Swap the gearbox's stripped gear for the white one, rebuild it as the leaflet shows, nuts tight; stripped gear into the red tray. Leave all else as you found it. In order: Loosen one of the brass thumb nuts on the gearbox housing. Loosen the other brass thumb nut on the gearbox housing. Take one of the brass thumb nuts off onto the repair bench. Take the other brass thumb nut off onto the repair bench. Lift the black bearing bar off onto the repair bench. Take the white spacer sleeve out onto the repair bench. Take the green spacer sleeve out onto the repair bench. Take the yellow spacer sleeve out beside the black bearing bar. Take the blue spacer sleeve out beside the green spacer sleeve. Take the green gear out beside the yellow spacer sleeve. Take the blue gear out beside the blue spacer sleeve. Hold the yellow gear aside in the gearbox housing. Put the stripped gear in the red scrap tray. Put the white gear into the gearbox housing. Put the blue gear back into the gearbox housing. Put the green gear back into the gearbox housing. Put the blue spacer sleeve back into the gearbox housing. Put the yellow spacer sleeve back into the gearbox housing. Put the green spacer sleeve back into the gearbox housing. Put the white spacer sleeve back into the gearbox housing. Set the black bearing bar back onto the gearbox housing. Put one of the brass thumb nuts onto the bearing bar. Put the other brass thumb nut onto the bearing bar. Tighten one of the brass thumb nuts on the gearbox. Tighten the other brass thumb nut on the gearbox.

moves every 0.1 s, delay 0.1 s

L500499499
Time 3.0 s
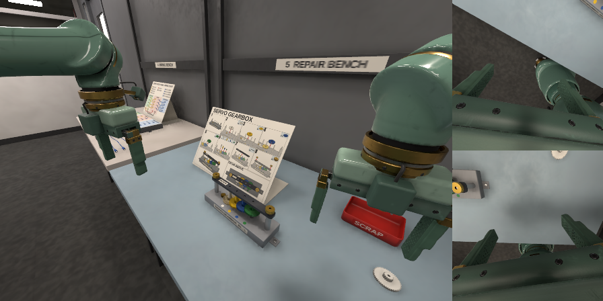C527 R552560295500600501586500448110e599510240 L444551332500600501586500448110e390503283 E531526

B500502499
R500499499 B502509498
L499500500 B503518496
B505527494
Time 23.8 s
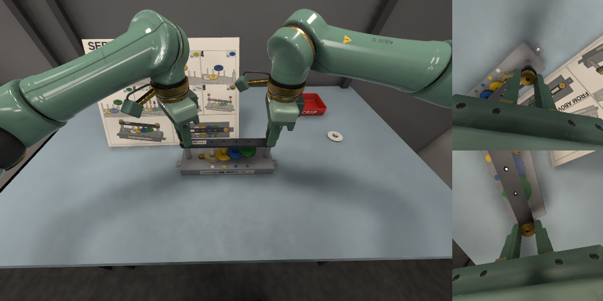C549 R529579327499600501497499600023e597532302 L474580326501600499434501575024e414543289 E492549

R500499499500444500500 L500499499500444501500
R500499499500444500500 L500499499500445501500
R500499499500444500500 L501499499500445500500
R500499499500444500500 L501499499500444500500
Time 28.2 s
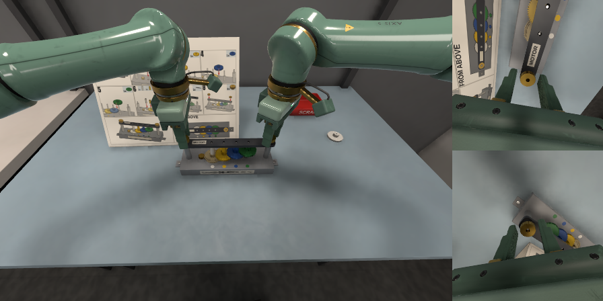C549 R529579327499600500430500429036e597522301 L474580326500600499494499400037e413530288 E492549

R500499500500555500500 L500500499501556500500
R500500499500555500500 L500500499501555500500
R500500499500556500500 L500499500500555500500
R500499499500556499500 L500499500500555500500
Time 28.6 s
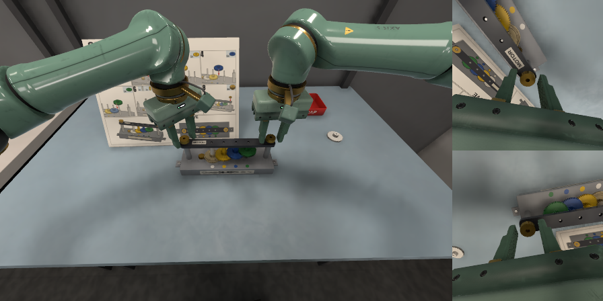C549 R529580327499600501400499503036e597524301 L473580326500600499422500437037e413538289 E492549

R500499500500556499500 L501500499501556500500e506522501
R500500500500555500500 L501500499501556500500
R500500499500555500500 L500500499500555500500e503511501
R500500499500556500500 L500500499500555500500e501503500
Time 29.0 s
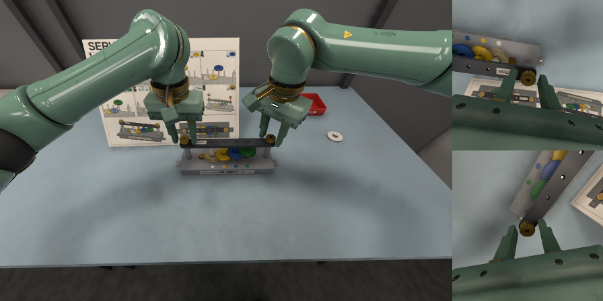C549 R529579327499600501427499568036e597528302 L474580326500600499400500505037e416547289 E492549

R500499499500556500500 L500499500500556500500e500501500
R500499499500555500500 L500499500500556499500e500500500
R500500499500556500500 L500500499500555500500e499499500
R500499500500552500500 L500499500500551500500
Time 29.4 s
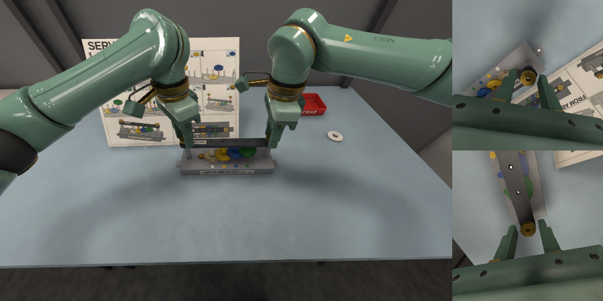C549 R529579327499600501512499599036e597532302 L474580326500600499444501583037e416547289 E492549

R500500499500532500500 L500499499500533500500
R500500499500512500500
hold
hold
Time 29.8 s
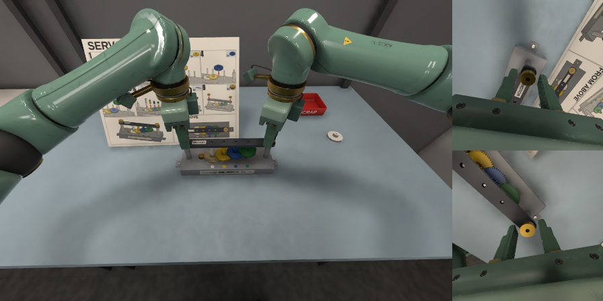C549 R529579327499600501550500587036e597534303 L474580326500600499480501598037e417549289 E492549

R500499500500499500464 L500499500500500500463
hold
hold
hold
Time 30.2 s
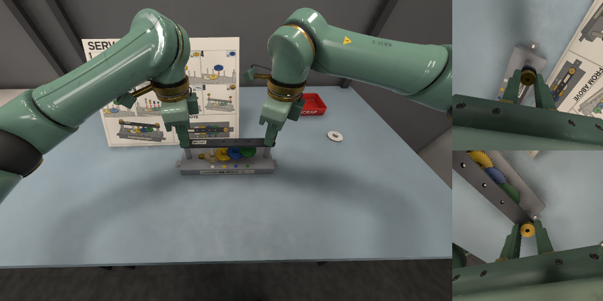C549 R529579327499600501549500587023e597534303 L474580326500600499480501598024e417549290 E492549

R500500499500496500500 L500499499500496500500
R500500499500477500500 L500499499500477500500
R500500499500457500500 L500499499500456500500
R500500499500447500500 L500499499500446500500
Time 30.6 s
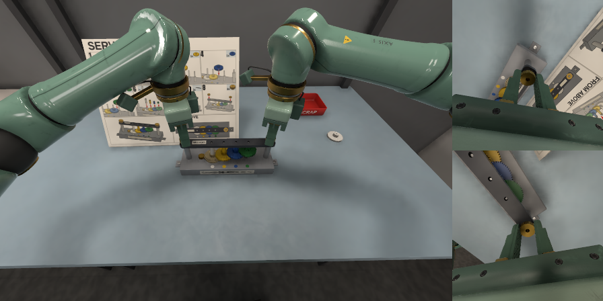C549 R529579327499600501528499596023e597534303 L474580326500600499459501591024e416547289 E492549

R500500499500445500500 L500499499500444500500
R500500499500444500500 L500499499500444501500
R500500499500444500500 L500499499500444501500
R500500499500444500500 L500499499500444501500
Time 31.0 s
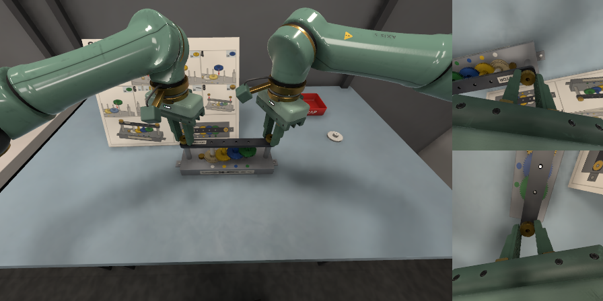C549 R529579327499600501449499586023e598530302 L473580326501600500405501531024e414539289 E492549

R500499499500444500500 L501500499499445500500
R500499500500445500500 L501500499499445500500
R500499500500444500500 L501500499499444501500
R500499500500444500500 L501500499499445501500
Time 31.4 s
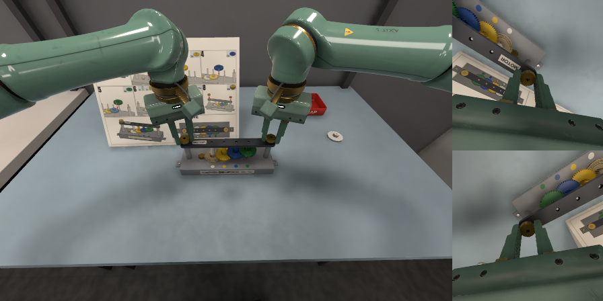C549 R529579327499600501402499520023e597526302 L473580326501600500413501451024e413530288 E492549

R500499499500444500500 L501500499499445500500
R500499499500445500500 L501500499500445500500
R500499499500445500500 L501500499499444501500
R500499499500444500500 L501500499499444501500
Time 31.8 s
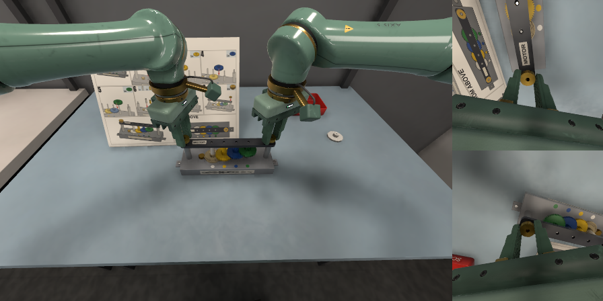C549 R529579327500600501419500442023e597523301 L473579326501600500476500403024e413521287 E492549

R500499499500444500500 L501500499500444501500
R500499499500445500500 L501500499500445500500
R500499499500445500500 L501500500500445500500
R500499499500444500500 L501500500500445501500
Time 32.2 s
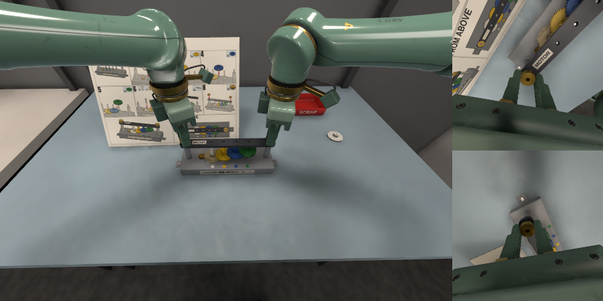C549 R529579327500600501488501401023e597520300 L474579326501600500556499417024e416513285 E492549

R500499499500444500500 L501500500500444501500
R500499499500444500500 L501500500500444500500
R500499499500444500500 L500500500500445500500e507489497
R500499499500444500500 L500500500500445501500e502497499
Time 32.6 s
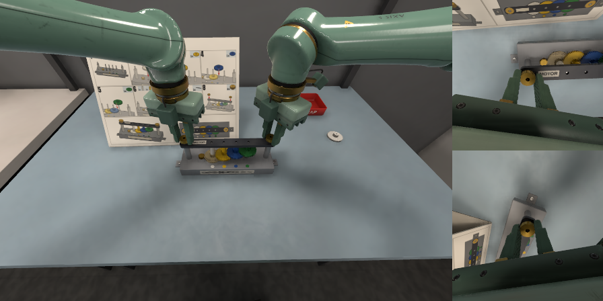C549 R529579327500600501565501424023e596517300 L474579326501600499599499485024e420505283 E492549

R500499499500444500500 L500500500500444501500e502499500
R500499499500445500500 L500500500500444501500e499501500
R501499499500448500500 L500500500500448501500e499503501
R500499499500468500500e499495499 L500500500500468501500
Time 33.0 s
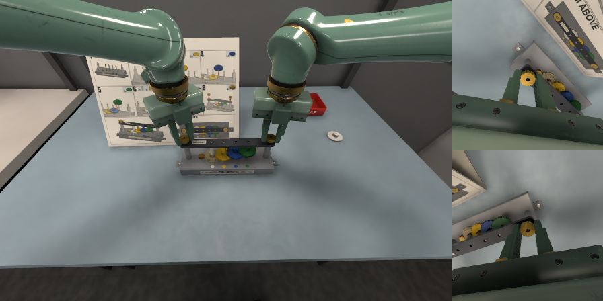C549 R529579327499600501600501496023e596515299 L474579326501600499578499563024e420504283 E492549

R500499499500488500500 L500500500500488501500e500502501
hold
hold
R500499499500501500514 L500500500500501500513
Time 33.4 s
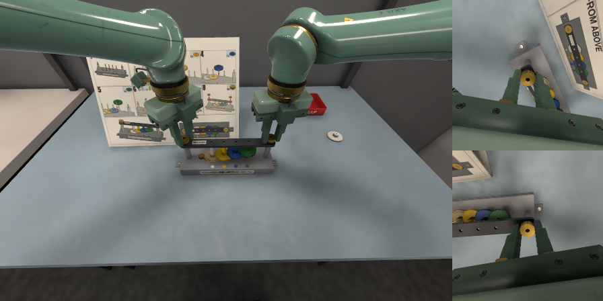C549 R529579327499600501599500516023e596514299 L474579326501600500564500577024e420505283 E492549

hold
hold
hold
R501500500500504500500 L500499499500504500500
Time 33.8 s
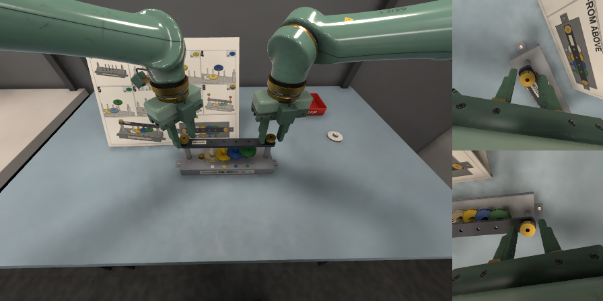C549 R529579327499600501599500515037e596514299 L474579326501600500565500576037e420505283 E492549

R500500500500523500500 L500499499500523500500
R500499500500543500500 L500500499500544500500
R500499500500554500500 L499500499500554500500
R500500499500555500500 L500500500500555500500
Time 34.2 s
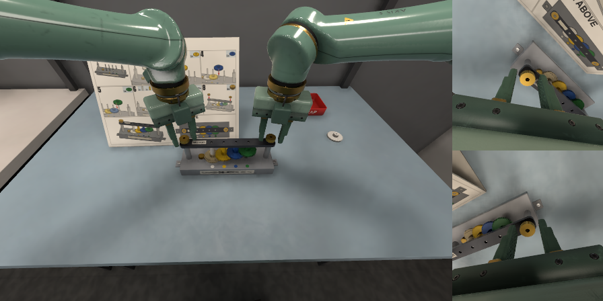C549 R529579327500600501596501473037e596515299 L474579326501600499591500542037e418508284 E492549

R500500499500556500500 L500500500500556500500
R500500499500556500500 L500500500500556499500
R500500499500556500500 L500500499500556499500
R500499500500556500500 L500500499500556500500
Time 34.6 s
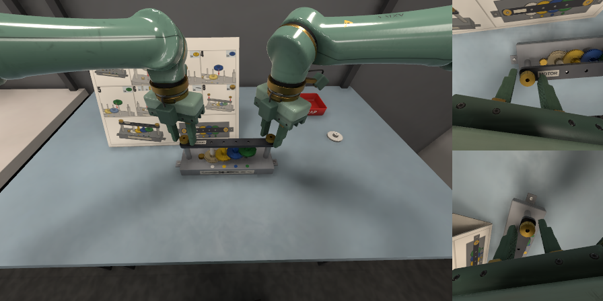C549 R529579327500600500545500411037e596517300 L474579326501600499592499462037e414518286 E492549

R500499500501556500500 L501499499500555500500
R500500499501555500500 L500499500501555500500
R500500499500555500500 L500500500501555500500
R500499499500555500500e502503500 L500500499500555500500
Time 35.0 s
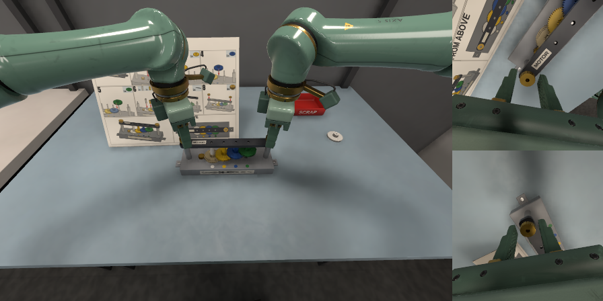C549 R529579327500600501465501406037e597520300 L473579326501600500534499406037e413526288 E492549

R500500500500556500500 L501500499500555500500
R500499499500556500500 L500500499500556500500
R500500499500555500500 L500500499500555500500
R500500499500555500500 L500499500500555500500
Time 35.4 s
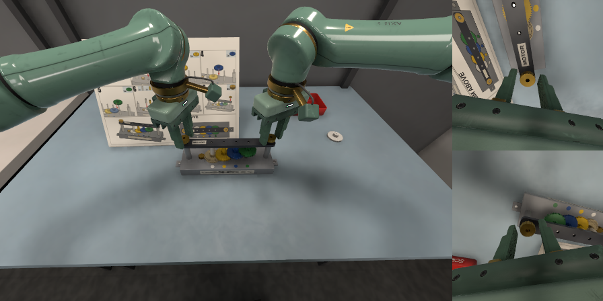C549 R529579327499600500411500454037e597522301 L474580326500600499463499407037e413534289 E492549

R500500499500556500500 L501499500500556499500
R500499500500555500500 L501500499501555499500
R500499500500556500500 L500500499501556500500e505523501
R500500499500556500500 L500500499501556500500e505517501
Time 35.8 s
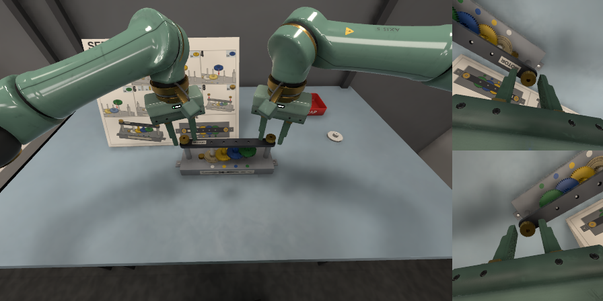C549 R529579327499600501410499543037e597526301 L474580326501600499403500474037e414542289 E492549

R500500499500555500500 L500500500500555500500
R500500499500555499500 L500499499500555500500e502503500
R500500499500556499500 L500499499500556500500e500498500
R500499499500556500500 L500500499500555500500e499497500
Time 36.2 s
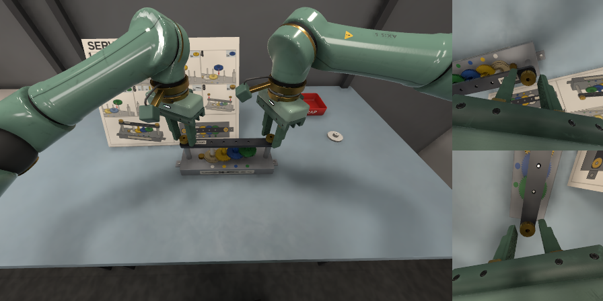C549 R529579327500600501470499595037e597529302 L474580326500600499415501553037e416547289 E492549

R500499499500556500500 L500500500500555499500e500501500
R500500500500552500500 L500499500500551499500
R500500499500532500500 L500499499501533500500e501503500
R500499499500512500500
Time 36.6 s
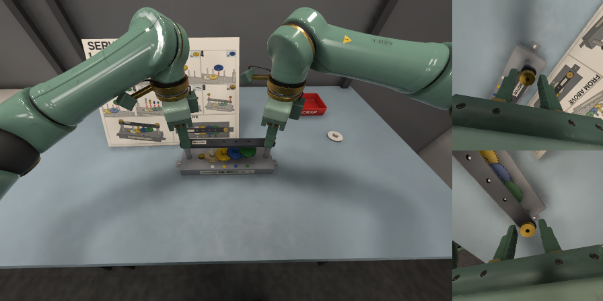C549 R529579327500600501540499592037e597533303 L473580326501600499470501595037e416548289 E492549

hold
hold
R500500500500499500463 L500500500500500500463
hold
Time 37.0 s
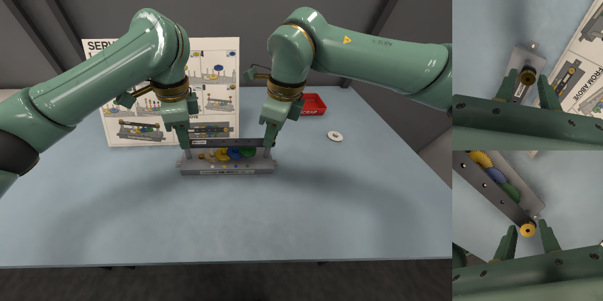C549 R529579327500600501549500587037e597534303 L474580326500600500480501598037e416548289 E492549

L500499499
hold
R500500499500496500500 L500499499500496500500
R500499499500477500500 L500499499500477500500
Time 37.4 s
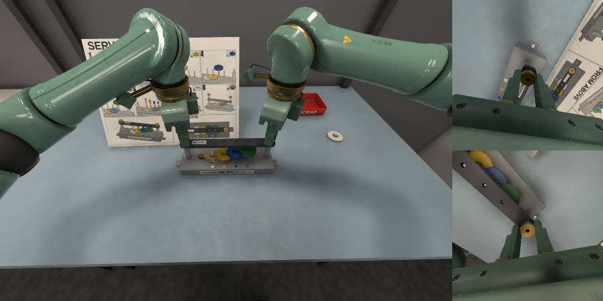C549 R529579327500600501548500588024e597534303 L474580326500600499480501598023e416548289 E492549

R500499499500457500500 L500499499499456500500
R500499499500447500500 L500499499499446500500
R500499499500444500500 L500499499500444500500
R500499499500444500500 L500499499499444500500
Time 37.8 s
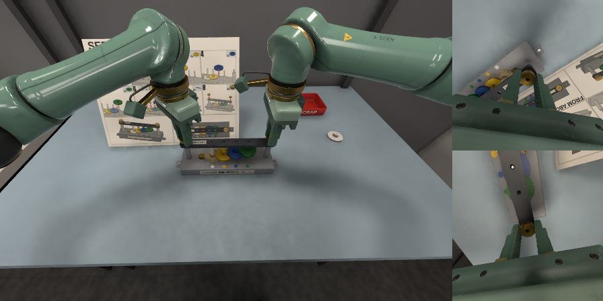C549 R529579327500600501487499599024e597531302 L474580326501600500426501567023e414542289 E492549

R500499499500445500500 L500499499499445500500
R500499499500444500500 L500499498500444501500
R500499499500444500500 L500499498499445501500
R500499499500445500500 L501499498499445500500
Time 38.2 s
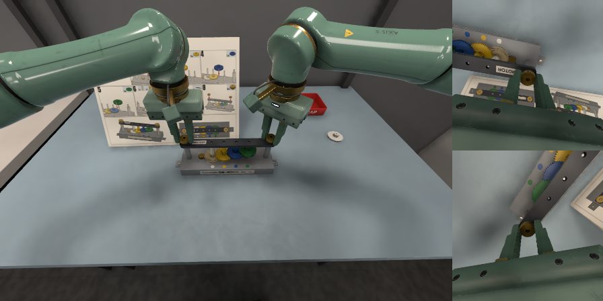C549 R529579327500600501418499558024e597527302 L473580326500600500400500490023e413533288 E492549

R500499499500444500500 L501499498500444500500
R500499499500444500500 L501499498499444500500
R500499499500445500500 L501499498499445500500
R500499499500444500500 L502499499500445500500
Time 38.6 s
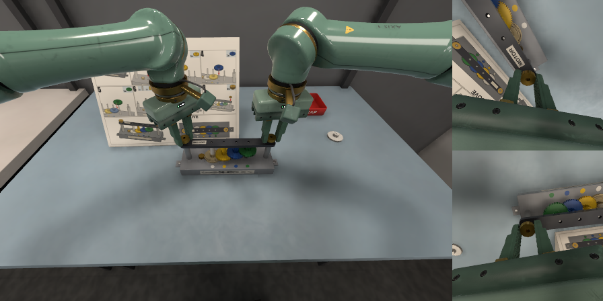C549 R529579327499600501402500479024e597524301 L473579326501600500440500420023e413524287 E492549

R500499499500444500500 L502499499499445500500
R500499499500444500500 L502499499499444500500
R500499499500444500500 L502499499499444500500
R500499499500445500500e499491498 L502500499499445500500
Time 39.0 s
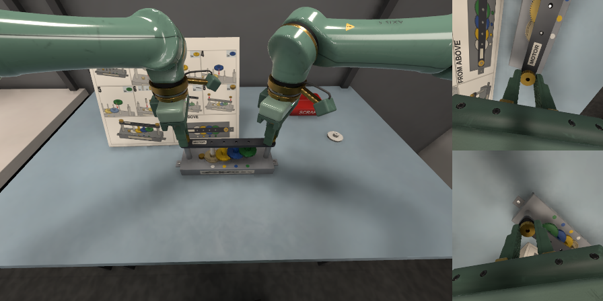C549 R529579327499600501450500414024e597521301 L473579326501600500518500402023e415516286 E492549

R500499499500445500500 L502500500499445501500
R500499499500444500500 L501500500499445501500
R500499499500444500500 L501500500500444500500
R500499499500444500500 L501500500501444500500
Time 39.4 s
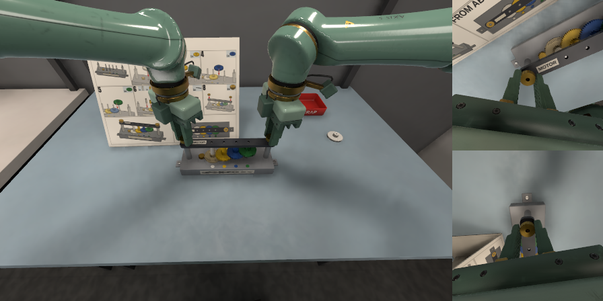C549 R529579327499600501529501404024e597518300 L474579326501600499584499446023e418508284 E492549

R500499499500445500500 L501500500500445501500e505493498
R500499499500444500500 L501500501500444501500e500499499
R500499499500444500500 L500500501500444501500e500502501
R500499499500444500500 L500500501501445501500e499501500
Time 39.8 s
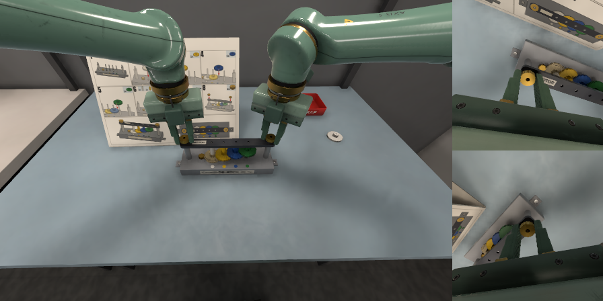C549 R529579327499600501590501457024e596516300 L474579326501600499597499526023e420504283 E492549

R500499499500448500500 L500500501501448501500e499501500
R500499499500467500500 L500500500500467501500
hold
hold
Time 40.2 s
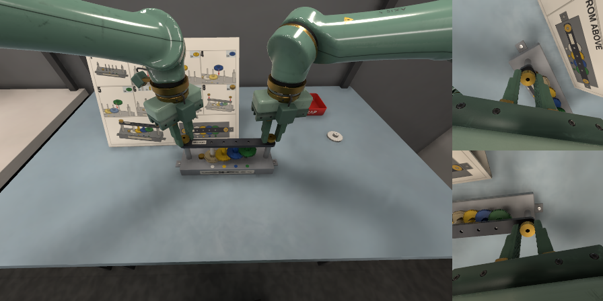C549 R529579327500600501599500515024e595514299 L474579326501600499565500576023e420504283 E492549

hold
R500499499500500500513 L499500500500500501514
hold
hold
L500499499500501500500
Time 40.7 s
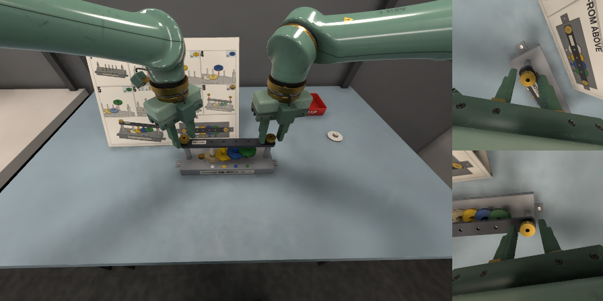C549 R529579327500600500599500516037e595514299 L474579326501600499564500577037e420504283 E492549

R500499500500513500500 L501499499500513500500
R500500500500535500500 L500500499500535500500
R500500500500550500500 L500500500500550500500
R500500500500555500500 L500500500500555499500
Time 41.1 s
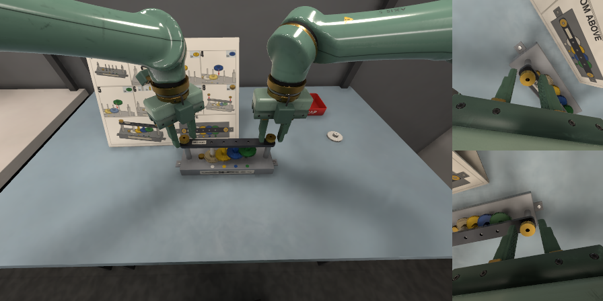C549 R529579327500600500600500492037e595514299 L474579326501600499581500559037e419506283 E492549

R501499499500556500500 L500499499500555499500
R501499499501556500500 L500500499500555500500
R500500499500556500500 L500500500500556500500
R500500499500555500500e499502501 L500500500500556500500
